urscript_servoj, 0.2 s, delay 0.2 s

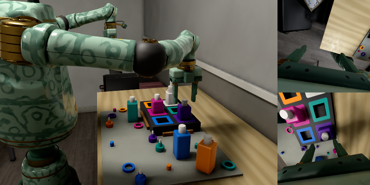R joints 86 23 -83 75 116 -111 1, 556 -127 139, 1 0 -100, 100 -7 1, 60. L joints 124 87 -106 112 140 -126 69, 367 459 253, 1 0 -100, 0 -100 0, 110. Torso joints 369. Base. Camera 196 -868 449, 22 92 -33, 97 -24 -2
servoj([1.5094, 0.3971, -1.4427, 1.3057, 2.0330, -1.9357, 0.0260]) # right
rq_move(116) # right
servoj([2.1727, 1.5199, -1.8525, 1.9507, 2.4507, -2.1947, 1.2114]) # left
rq_move(0) # left
set_torso([0.369])
set_base([0.000, 0.000, 0.0000])

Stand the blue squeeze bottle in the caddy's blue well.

servoj([1.5016, 0.7015, -1.4330, 1.6144, 2.0755, -1.9504, 0.0385]) # right
servoj([2.1730, 1.5202, -1.8523, 1.9516, 2.4511, -2.1957, 1.2126]) # left
set_base([0.000, 0.000, 0.0001])
